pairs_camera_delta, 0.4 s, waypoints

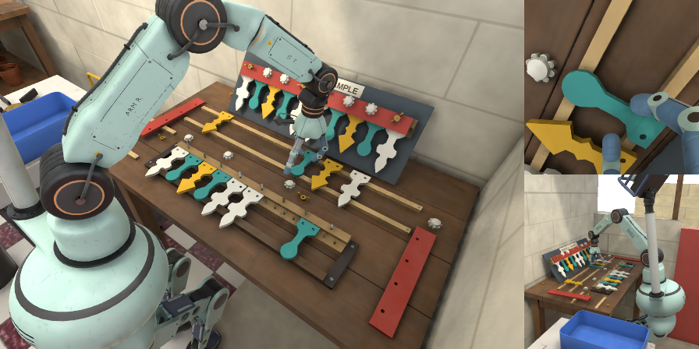R 129 -56 927, -4 74 67, 61 -51 60, 85, tips 0 -95 140, 24 14 147, -24 14 147. Base. Camera 676, -2 -70 -71

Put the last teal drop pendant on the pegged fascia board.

position x=+1 y=+18 z=+16 rotation rx=+0.6 ry=-0.6 rz=-0.7 grip=+1 index index_x=+0 index_y=+0 index_z=+0 middle middle_x=+0 middle_y=+0 middle_z=+0 | base forward=+0 left=+0 turn_left=+0.0
